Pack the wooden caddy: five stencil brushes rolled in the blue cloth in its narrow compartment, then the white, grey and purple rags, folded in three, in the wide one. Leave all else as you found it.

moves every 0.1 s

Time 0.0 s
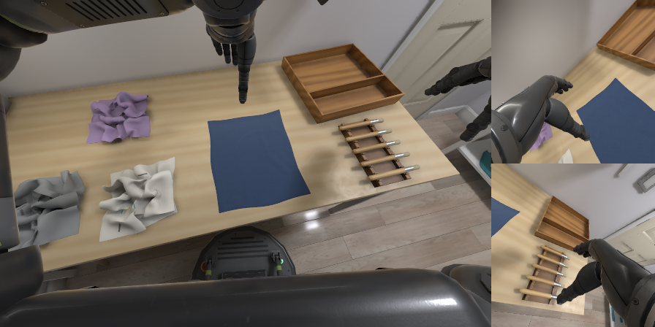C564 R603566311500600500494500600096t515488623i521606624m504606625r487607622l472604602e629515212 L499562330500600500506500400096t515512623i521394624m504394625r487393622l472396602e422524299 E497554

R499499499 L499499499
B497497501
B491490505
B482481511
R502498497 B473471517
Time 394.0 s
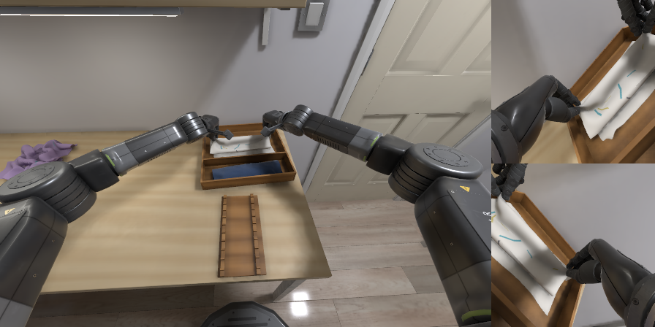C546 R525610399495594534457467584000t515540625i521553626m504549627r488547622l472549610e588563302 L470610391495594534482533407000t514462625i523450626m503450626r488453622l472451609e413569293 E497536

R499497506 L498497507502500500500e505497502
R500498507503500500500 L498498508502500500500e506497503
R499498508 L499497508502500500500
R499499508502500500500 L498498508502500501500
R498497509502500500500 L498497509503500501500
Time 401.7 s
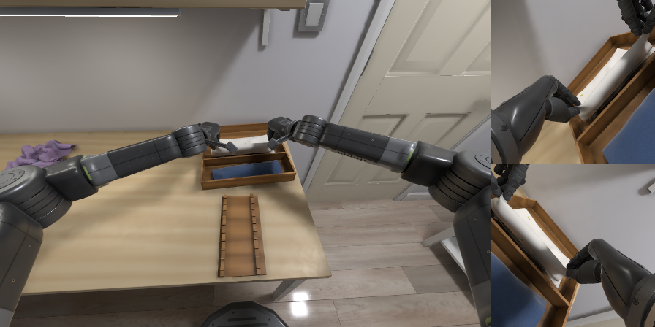C546 R528606382495593536457465583000t515540625i521553626m504549627r488547622l472549610e602560294 L473606374495593536482535408000t514462625i523450626m503450626r488453622l472451609e405568289 E497536

R499507505 L498507505
R499506507 L498506507
R499504508 L498505508
R499505508 L498505508501500500500
R499505508 L499504508
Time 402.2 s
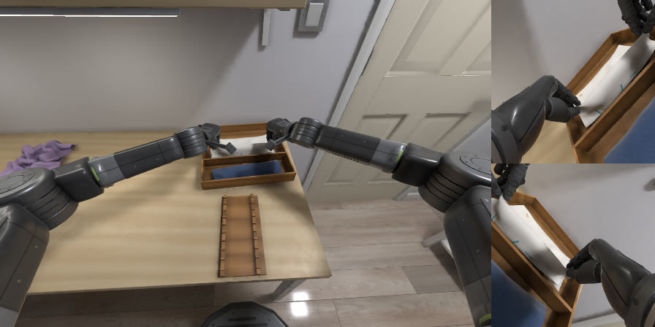C546 R527610386495593537457465583000t515540625i521553626m504549627r488547622l472549610e599562296 L472610379495593537482536408000t514462625i523450626m503450626r488453622l472451609e406570290 E497536

R499504507 L499503507
R500502504 L499501504
hold
hold
R500498499
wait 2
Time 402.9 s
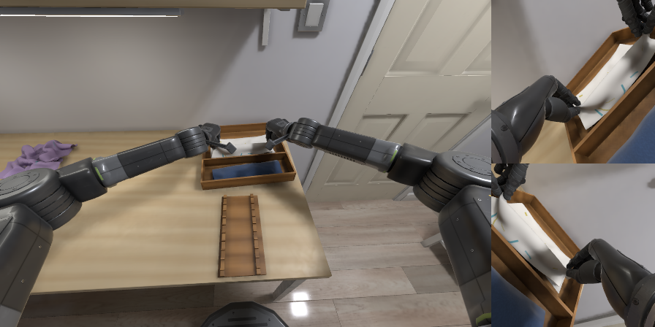C546 R527611388495593537457465583000t515540625i521553626m504549627r488547622l472549610e598563297 L472611380495593537482536408000t514462625i523450626m503450626r488453622l472451609e407570290 E497536

R500500500499500500500 L499500500499500500500
R500501500498500500500 L499502500498500500500
R500502500497500500500 L500502500497500500500
R500502499497500499500 L500503499497500500500
R500502498497500499500 L500502499497500500500
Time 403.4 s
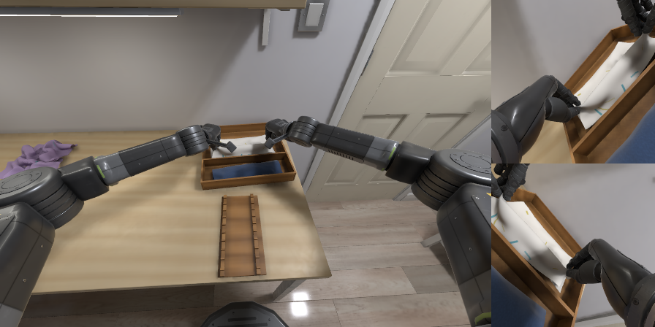C546 R527612388495594533457468584000t515540625i521553626m504549627r488547622l472549610e597563297 L472612380495594534482532407000t514462625i523450626m503450626r488453622l472451609e408570291 E497536

R500502498 L500502498497501500500
R500501498498499499500 L500500498497501500500
R500501498497498499500 L500500498497501500500
R500499497 L500500497498501500500
R500500497498499500500 L500500497498502500500
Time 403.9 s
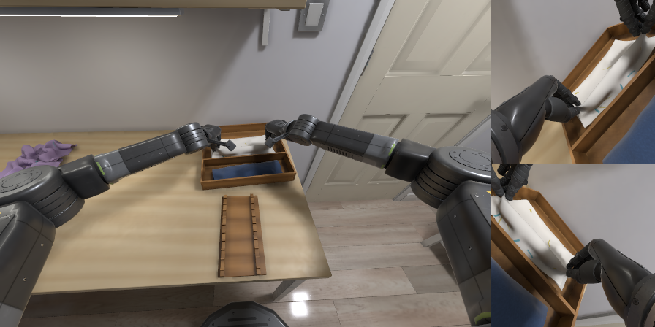C546 R527613387496595529455472585000t515540625i521553626m504549627r488547622l472549610e596561298 L472613380496595529480528406000t514462625i523450626m503450626r488453622l472451609e409570291 E497536

R500500497497499499500 L500500497497502500500
R500500497497498499500 L500500497
R500500497497498499500 L500500497497501500500
R500500497 L500500497497502500500
R500500497498499499500 L500500498
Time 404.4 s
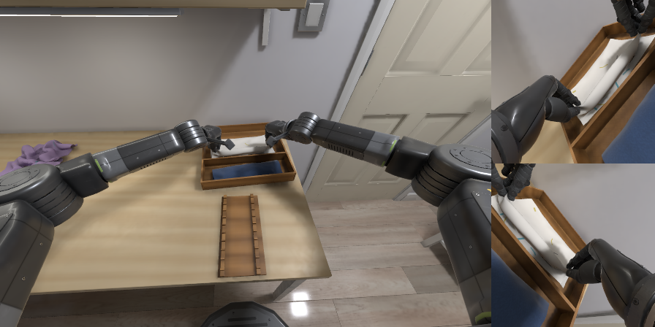C546 R527614386496597525453476585000t515540625i521553626m504549627r488547622l472549610e596560298 L473614379497597525478523405000t514462625i523450626m503450626r488453622l472451609e409569291 E497536

R499500497498499499500 L500500497498502500500
R499500497497498499500 L500500497497501500500
R499499497497498500500 L500500497497501500500
R500500497497499500500 L500500497498501500500
R501500497498499499500 L500500497498502499500e500496501
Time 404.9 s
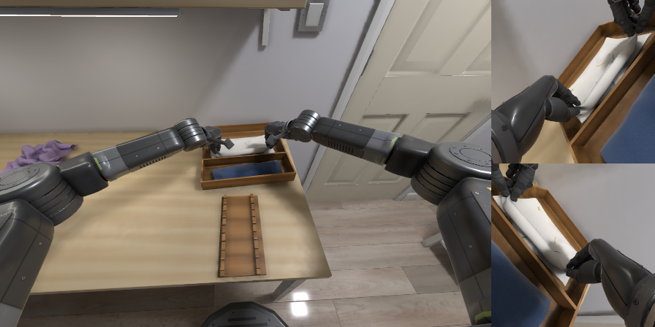C546 R527615385497598520451481585000t515540625i521553626m504549627r488547622l472549610e595559298 L473615377497598521476520405000t514462625i523450626m503450626r488453622l472451609e409568291 E497536

R500500497498499499500 L500499497497502500500
R500500497498498499500e496495503 L500499498497502500500
R500500497497498499500e496496502 L501501497497501500500
R500500497497498499500 L501501497498501500500
L500500497498501500500
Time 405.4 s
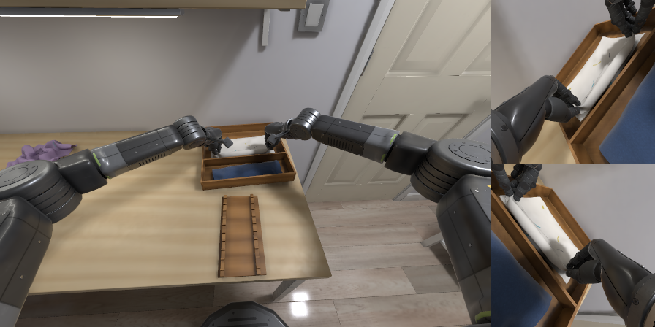C546 R527616384498599516448485584000t515540625i521553626m504549627r488547622l472549610e594558299 L473616376498599516474515405000t514462625i523450626m503450626r488453622l472451609e409567292 E497536

R500500497498499499500 L500500497497502500500
R500500498497499499500 L500500498497502500500
R500501499497499500500 L500501499497501500500
R500501499497499500500 L500501499498501499500
R500502499497499499500 L500501499498501499500
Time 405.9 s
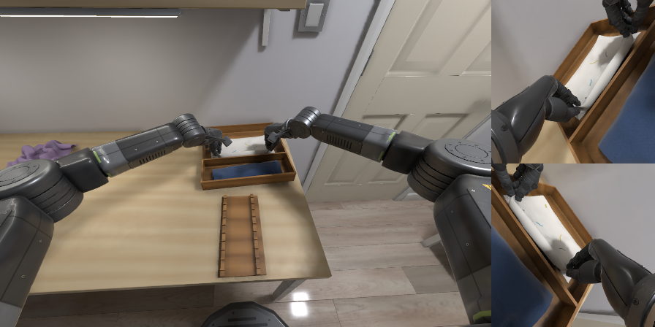C546 R527617384498599511446489584000t515540625i521553626m504549627r488547622l472549610e593558300 L473616376499599512471511405000t514462625i523450626m503450626r488453622l472451609e409566292 E497536

R499501499497499499500 L500501499497501500500
R499502499498499500500 L499502500497501500500
R500502500498499500500 L500502500497501500500
R500502500498499499500 L500502500498501500500
R499501500497498499500 L500501500497501500500
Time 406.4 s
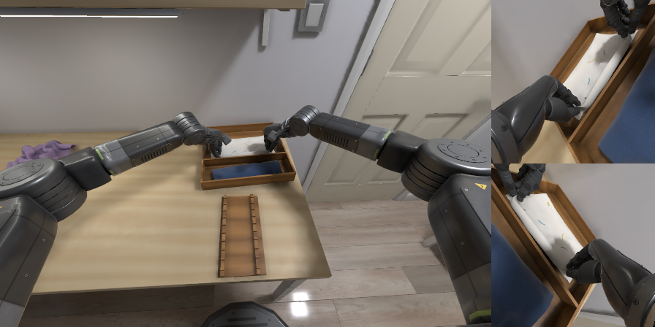C546 R527618384499600507445494583000t515540625i521553626m504549627r488547622l472549610e591559300 L473618376499600507470507405000t514462625i523450626m503450626r488453622l472451609e411567293 E497536

R500501499 L499501500
L499501499498501499500
R500499499499500500500
hold
hold
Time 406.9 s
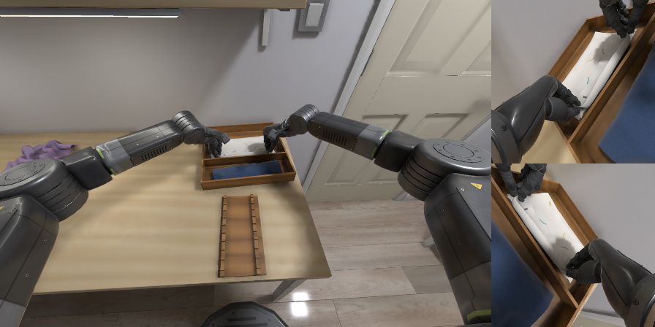C546 R527618384499600505444496583000t515540625i521553626m504549627r488547622l472549610e590559301 L473618376500600505469505405000t514462625i523450626m503450626r488453622l472451609e411567293 E497536

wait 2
R500499502 L500499502
R499499505 L499499505
R499500506 L499499507
R499499507 L498499507
R499499506 L499498507
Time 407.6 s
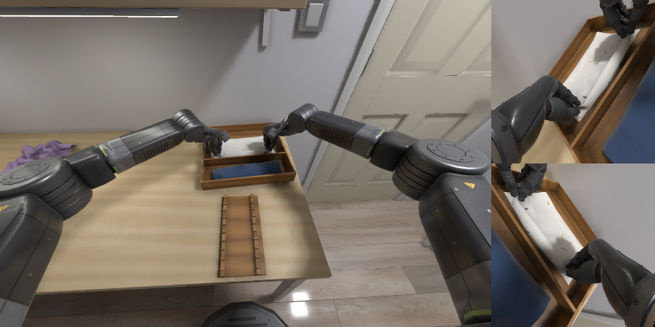C546 R527619386499600505444496583000t515540625i521553626m504549627r488547622l472549610e588560302 L473619379500600505469504405000t514462625i523450626m503450626r488453622l472451609e413567294 E497536

R499499507 L499498507
R499499507 L499499507500500500500
R499499507499500500500 L499499506
R499499506 L498499506
R499499506 L498499506500500500500
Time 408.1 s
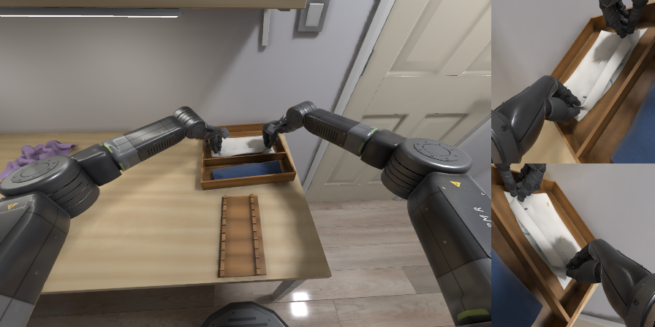C546 R526619390499600504444496583000t515540625i521553626m504549627r488547622l472549610e583561303 L473618382500600504469504405000t514462625i523450626m503450626r488453622l472451609e416567295 E497536

R498498506 L498499507
R499499506 L499499506499500500500
hold
L500498501
L500498499
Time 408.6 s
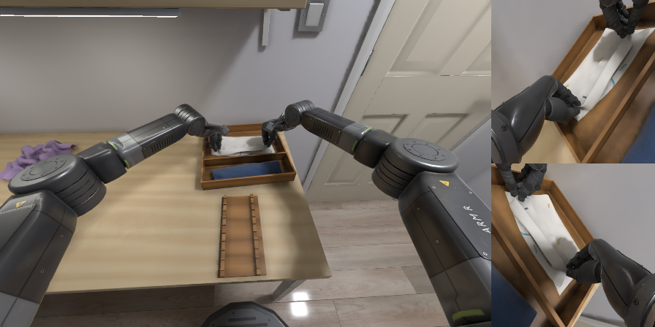C546 R526619392499600503444497583000t515540625i521553626m504549627r488547622l472549610e580562304 L472619385500600503469503405000t514462625i523450626m503450626r488453622l472451609e419567296 E497536

hold
hold
R500498499
R500497500 L499498500
R500496501 L499495501
R500496503 L499494503
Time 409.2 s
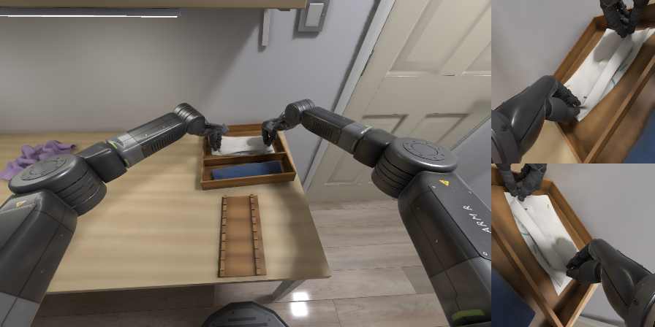C546 R526618393499600504444497583000t515540625i521553626m504549627r488547622l472549610e580562304 L472618385500600503469503405000t514462625i523450626m503450626r488453622l472451609e419567296 E497536

R500497504 L500495505
R499499504 L499497506
R499499503 L499498506
R499499504500500499500 L499498506
R500498504 L499499506
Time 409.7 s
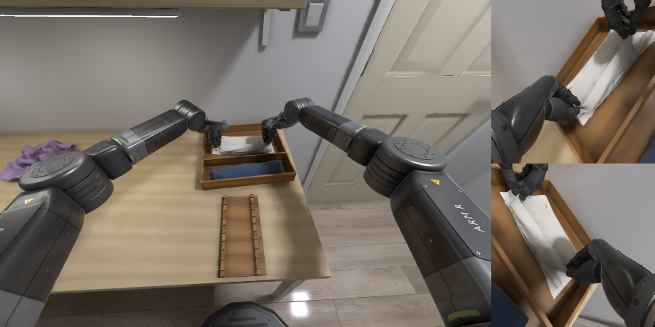C546 R526618396500600503444497583000t515540625i521553626m504549627r488547622l472549610e576562305 L472617389500600503469503405000t514462625i523450626m503450626r488453622l472451609e422566297 E497536

R499499504 L499499507
R499499503 L499500507
R499499504 L499500506
R500499504499500500500 L498500506
R500499504 L499499506500500500500
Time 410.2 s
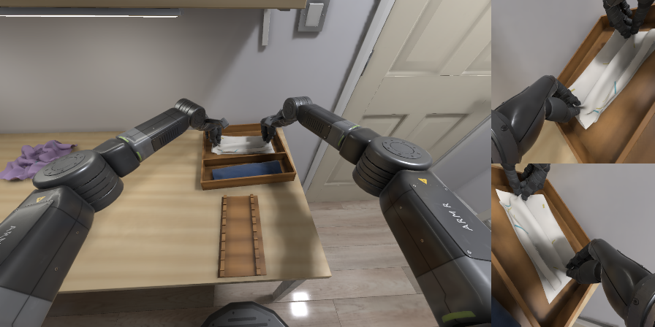C546 R525618398500600502444498583000t515540625i521553626m504549627r488547622l472549610e571563306 L471618393500600503469503405000t514462625i523450626m503450626r488453622l472451609e426566298 E497536

R499499503 L499499506
R500499502 L499499504
R500499500
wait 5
R501498498
L500498499
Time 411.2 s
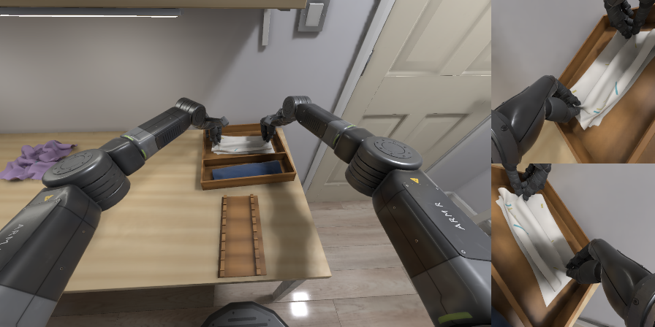C546 R525618400500600502444498583000t515540625i521553626m504549627r488547622l472549610e567563307 L471618395500600503469503405000t514462625i523450626m503450626r488453622l472451609e429566299 E497536

hold
hold
hold
R500492498503501500500 L499493498502499500500
R500486497506502501500 L499487496505498501500
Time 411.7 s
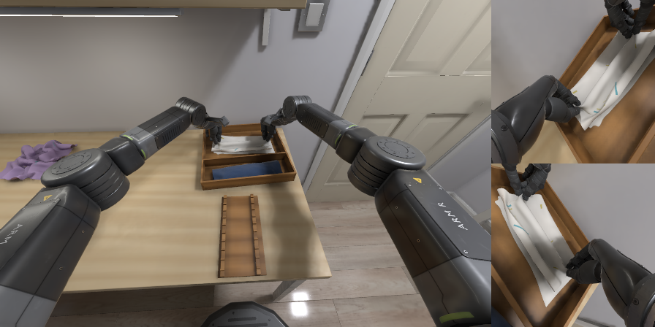C546 R525618400500600503444497583000t515540625i521553626m504549627r488547622l472549610e569563306 L471617395500600504469503405000t514462625i523450626m503450626r488453622l472451609e429566299 E497536

R501481496509503502500e526489496 L499481495508497501500e480491497
R501480496509503502500 L500480493510498501500
R501478496509503502500 L500480493510497500500
R500478497509503502500 L500480494509497500500
R501479497510503502500 L499480494509497500500
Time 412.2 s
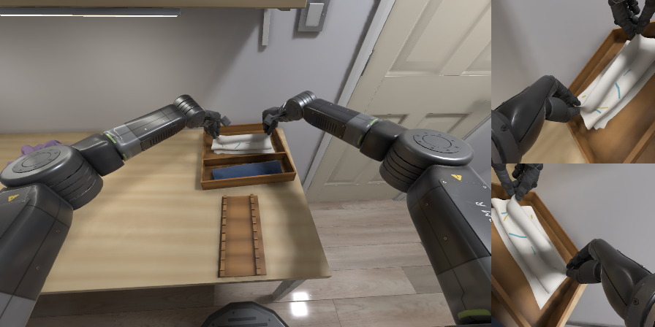C546 R525607399497598520449482584000t515540625i521553626m504549627r488547622l472549610e581557304 L471607393498598520474519405000t514462625i523450626m503450626r488453622l472451609e419562297 E497536

R500479497510503502500 L499479494510497501500
R500479496510503502500 L499479494510497501500
R500477496509503502500 L499478495510497501500
R500477496509502502500 L499477496509498501500
R500477497509501502500e510491495 L499477496509499501500
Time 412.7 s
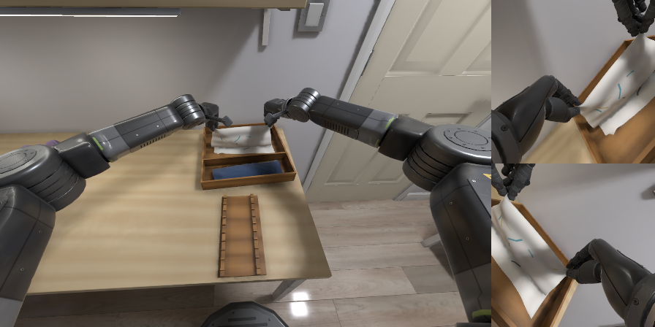C546 R525597399495593535454467582000t515540625i521553626m504549627r488547622l472549610e589553302 L471597392495593536478534409000t514462625i523450626m503450626r488453622l472451609e413560294 E497536

R500476496509501502500e509493496 L499476497509500500500
R500475496509501501500 L498476496509500500500
R499475495508502501500 L498475496508500500500e493493497
R499475496508501501500 L498475497508500501500e494492498
R499474496509501502500 L498474498509500501500
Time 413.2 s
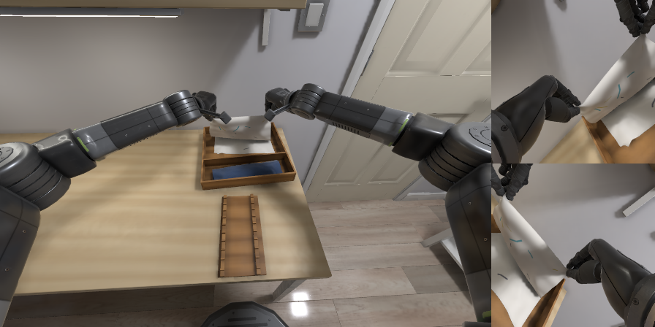C546 R525586398494588547456455578000t515540625i521553626m504549627r488547622l472549610e593550299 L470586391495588548478546414000t514462625i523450626m503450626r488453622l472451609e409558293 E497536

R500475496509501502500 L499475497509500500500
R500475496509502502500 L498475497509500500500
R499475496508501501500 L498475497508500500500
R499475496508501501500 L498475497508500501500
R499475496509501501500e503499498 L498474497509500500500
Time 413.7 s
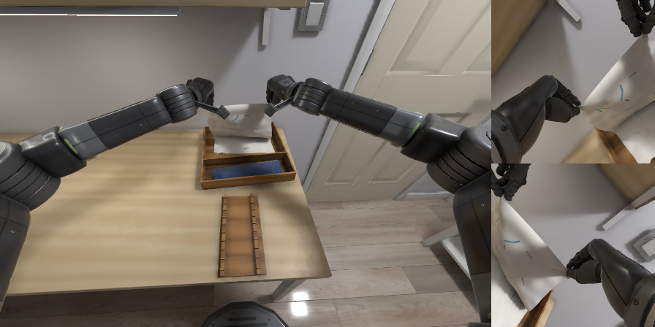C546 R525573397493579561460442571000t515540625i521553626m504549627r488547622l472549610e597551298 L470573391494579561478558422000t514462625i523450626m503450626r488453622l472451609e406556291 E497536

R499475496509501502500e503500498 L498475497509500500500
R499475495509501502500e503500498 L498475497509500500500
R500476496509501501500 L499476497509500501500
R499476496509502501500 L499475497509500501500
R499475496508502501500 L499475497509500501500e498495499
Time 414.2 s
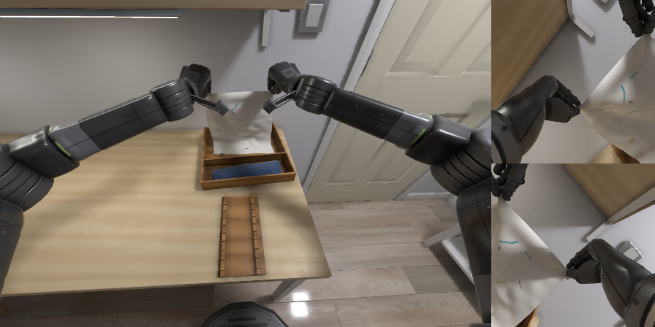C546 R524561396492569572463431562000t515540625i521553626m504549627r488547622l472549610e599551297 L469561390494569572477569432000t514462625i523450626m503450626r488453622l472451609e404555290 E497536

R499475496508501502500 L498475497509500500500
R500474496509501502500 L498475497509500500500
R500476496509501501500 L498475497509500500500
R499475496509501501500 L498476497508500501500
R499475497509501501500 L498476497509500501500
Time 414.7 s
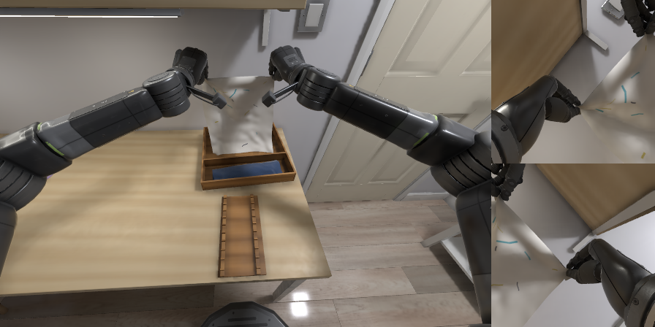C546 R524549395492558581466422552000t515540625i521553626m504549627r488547622l472549610e599552296 L468549390493558581477578442000t514462625i523450626m503450626r488453622l472451609e403554289 E497536

R499475496509501502500e498500501 L498475497509500500500e500496501
R499477496508501502500e499499501 L498476498509500500500
R499479496507501501500 L499479498507500500500
R500482497506501501500 L499483498506500500500
R500489498
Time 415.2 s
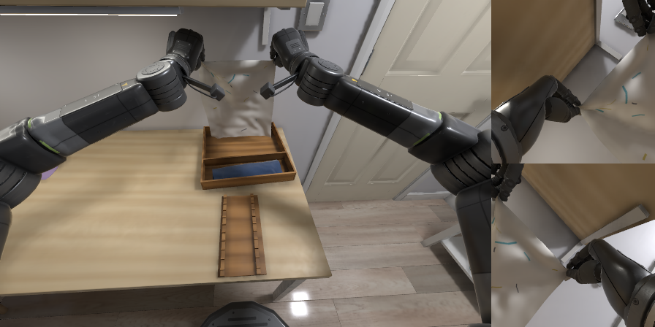C546 R523539394492548587468416544000t515540625i521553626m504549627r488547622l472549610e599552296 L468539389493548587477584452000t514462625i523450626m503450626r488453622l472451609e402552289 E497536

L500496498
hold
hold
hold
hold
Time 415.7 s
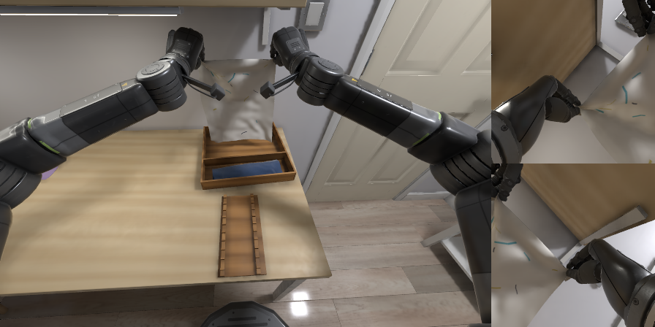C546 R523538394492547588468415543000t515540625i521553626m504549627r488547622l472549610e599552297 L468538389493547588477585453000t514462625i523450626m503450626r488453622l472451609e402552289 E497536

hold
hold
L499498499 B499504500
B498512500
B496523500
